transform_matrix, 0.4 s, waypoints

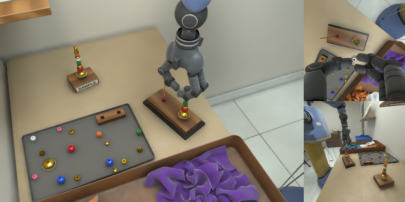R 641 -263 183, 2 1 -100, -70 72 -1, 6, tips 0 -17 159, 15 15 160, -15 10 159. Base. Camera 807 324 820, -9 -66 -75, -99 13 1
matrix: -0.716 -0.697 0.019 0.641 -0.697 0.717 0.007 -0.263 -0.018 -0.008 -1.000 0.183; gripper: 0.006; thumb: 0.000 -0.017 0.159; index: 0.015 0.015 0.160; middle: -0.015 0.010 0.159
base: 0.000 0.000 0.000

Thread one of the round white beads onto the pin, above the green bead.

matrix: -0.642 -0.767 0.009 0.615 -0.767 0.642 0.007 -0.269 -0.011 -0.003 -1.000 0.195; gripper: 0.003; thumb: 0.000 -0.014 0.158; index: 0.015 0.012 0.160
